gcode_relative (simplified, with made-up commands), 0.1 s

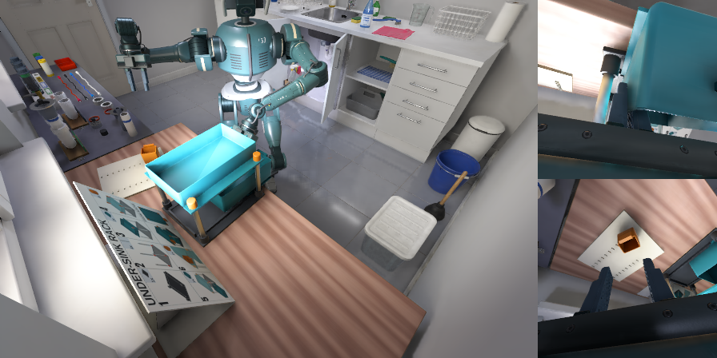R 303 -466 282, 33 -5 -94, 15 99 0, 42. L 546 -135 74, 44 -57 -70, 78 62 -1, 3. Base. Camera 1347 -129 742, -69 12 -71, 18 98 0

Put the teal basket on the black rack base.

T2 G91 G1 X0.0 Y0.0 Z0.0 A0.0 B0.0 C0.0 S18.3
